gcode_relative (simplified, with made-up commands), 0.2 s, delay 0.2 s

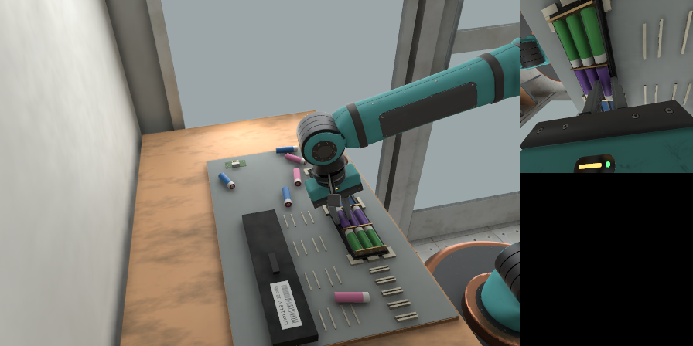R 519 -256 39, -25 9 -96, 90 -34 -27, 18. Camera 993 235 648, -39 -71 -58, -86 51 -6

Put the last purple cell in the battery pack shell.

G91 G1 X-0.9 Y-0.1 Z2.8 A0.0 B0.0 C0.0 S32.6
